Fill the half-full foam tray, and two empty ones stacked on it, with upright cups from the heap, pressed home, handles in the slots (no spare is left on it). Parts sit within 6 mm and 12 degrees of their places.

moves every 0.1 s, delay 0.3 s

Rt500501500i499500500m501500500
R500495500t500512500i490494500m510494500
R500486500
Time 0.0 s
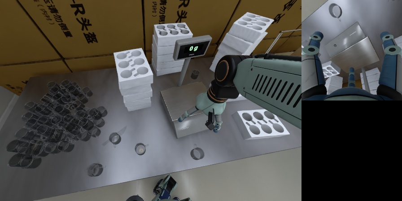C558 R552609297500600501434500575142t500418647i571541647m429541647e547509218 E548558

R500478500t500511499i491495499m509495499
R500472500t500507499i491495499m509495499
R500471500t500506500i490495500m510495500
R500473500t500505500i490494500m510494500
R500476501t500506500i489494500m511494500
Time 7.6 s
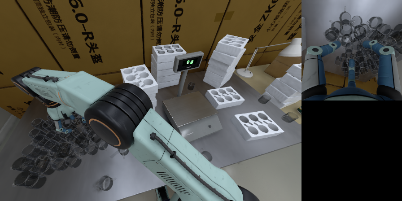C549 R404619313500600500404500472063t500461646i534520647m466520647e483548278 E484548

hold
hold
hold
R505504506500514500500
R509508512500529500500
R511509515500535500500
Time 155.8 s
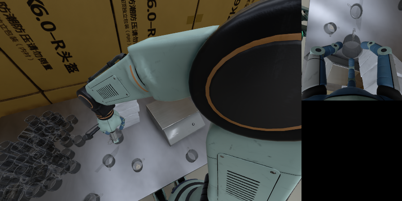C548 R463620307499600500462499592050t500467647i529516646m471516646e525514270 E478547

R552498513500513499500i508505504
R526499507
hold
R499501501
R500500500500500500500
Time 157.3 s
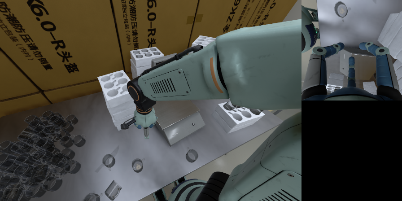C548 R494618311499600500487500599043t500470646i526515647m474515646e544509258 E478547

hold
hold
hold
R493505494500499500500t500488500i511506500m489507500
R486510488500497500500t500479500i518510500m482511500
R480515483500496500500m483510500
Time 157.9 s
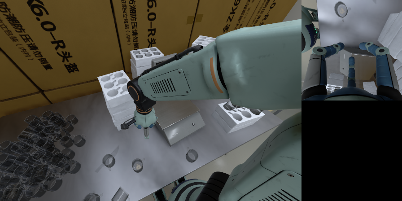C548 R494618311499600500487500599043t500470646i526515647m474515646e544509258 E478547

R475518479500495500500
R469523474500493500500
R464526471500493500500
R462527469500493500500
R462527469499492501500
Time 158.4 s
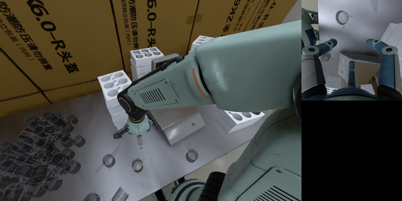C548 R486624305500600500481500598082t500450646i542524647m458525647e541510262 E478547

R465525471499492501500
R470522475499494501500
R473519478500495501500
R477516482500496501500
R483513485499496501500
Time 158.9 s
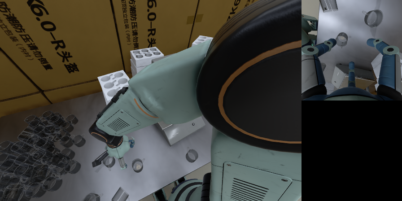C548 R466638288501600500468500595085t500449646i543525647m456525647e524514268 E478547

R487510489499497501500
R493505494
hold
R500500500
hold
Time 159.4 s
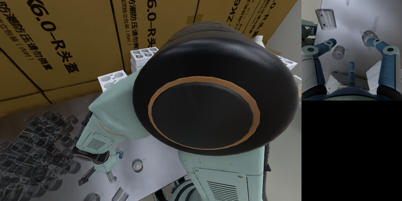C548 R455647279500600500461500592085t500449646i543525647m456525647e511519269 E478547

hold
hold
hold
R500499501
hold
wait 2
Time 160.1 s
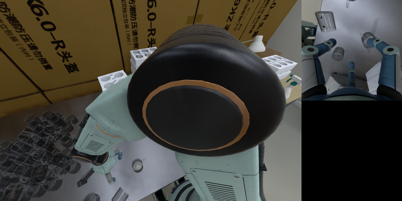C548 R454647279500600500460500592085t500449646i543525647m456525647e510519269 E478547

B496499500
B484495501
B469490501
B458487501
B458488501
B465490501
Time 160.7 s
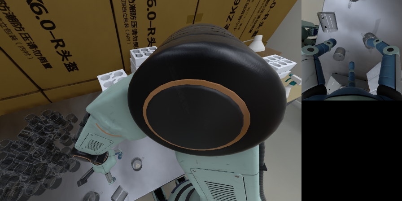C548 R455647278500600499460501592085t500449646i543525647m456525647e511519269 E478547

B481494500
hold
hold
hold
hold
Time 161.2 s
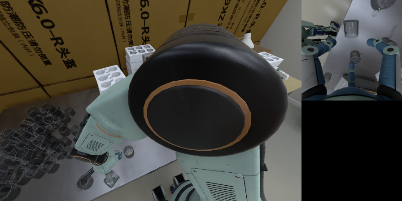C547 R454647279499600500460500592085t500449646i543525647m456525647e510519270 E478547

hold
hold
hold
R502509500500499500500
R504519500500498500500
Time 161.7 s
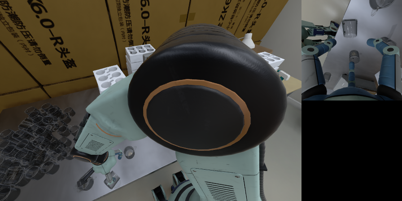C548 R454647279500600500460500592085t500449646i543525647m456525647e510519269 E478547

R504528500500498500500
R503532500500498500500
R503532500
R501529500
R501526499
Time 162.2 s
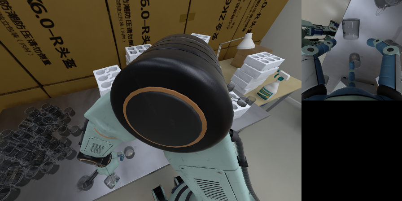C548 R456656279500600500458500591085t500449646i543525647m456525647e506522270 E478547

R500521500
R500514500
R500510500
hold
R500501500
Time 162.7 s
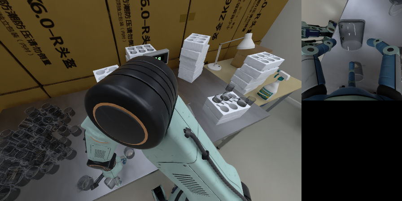C548 R456670279500600500457500590085t500449646i543525647m456525647e496530274 E478547

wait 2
Rt500512500i490494500m510494500
hold
Rt500512500i490494500m510494500
Rt500502500i497498500m503498500
Rt500504499i494496498m505497499
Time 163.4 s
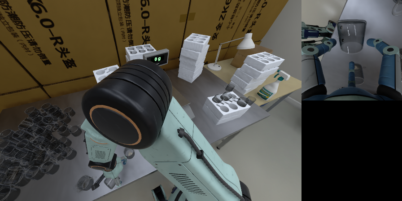C548 R456672279500600500457500590082t500451646i542524647m457525647e494532275 E478547

Rt500504499i493495498m505497499
Rt500507499i492494498m506496499
Rt500507499m505497499
hold
Ri495493499
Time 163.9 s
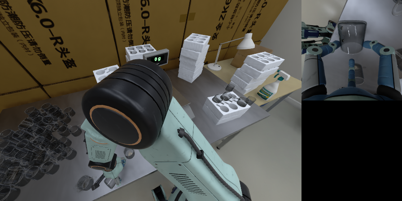C548 R456672279500600500457500590061t500460646i534521646m468518646e494532275 E478547

Ri495492499
R500497500501500499500
R499491501503500498500
R498486502506498497500
R497484504509495495500
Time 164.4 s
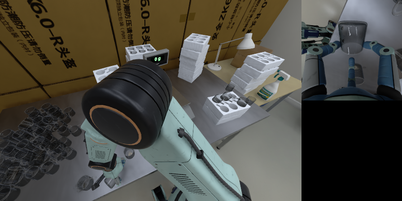C548 R456672279500600500457500590057t500461646i533521647m473515645e494532275 E478547

R495486505511494494500
R495489505511493493500
R495491505512492493500
R496493505512492494500
R495494505512492495500i495491498
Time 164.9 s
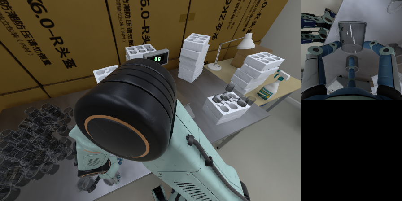C548 R455665281508599515451491586057t500461646i533521647m473515645e495529270 E478547

R495494505513493495500
R495495505513493495500
R495496505513493495500
R496497506514493495500
R496497506514493495500
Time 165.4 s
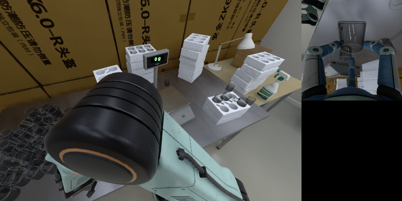C548 R452661285514591538437478575057t500461647i534520647m473515645e491531264 E478547

R495498505514494496500
R496499505513494497500
R496498505514494496500
R496498506514494496500
R497499504511495497500
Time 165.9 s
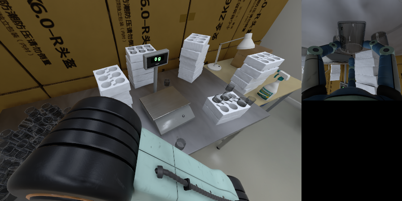C548 R450659288516577562427467559057t500461647i534520647m473515645e484536259 E478547

hold
hold
R500500500
hold
R500501501502500500500
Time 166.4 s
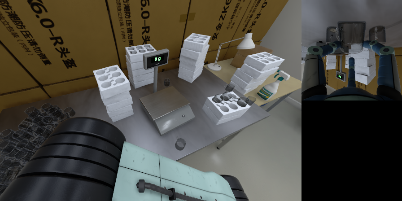C548 R449658291514564575421462548057t500461647i534520647m473515645e478541255 E478547

R500502502506500499500
R500504502508500498500
R500505502508500498500
R501505501509500499500
R500505499509500499500
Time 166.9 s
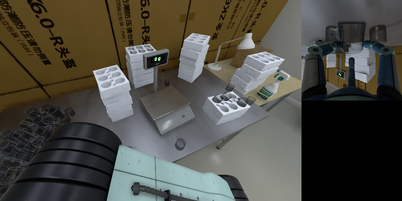C548 R449658291515560579420460545057t500461647i534520647m473515645e477543254 E478547

R499506497507499499500
R499507496505499499500
R500506494504500499500
R499504493
R498503492
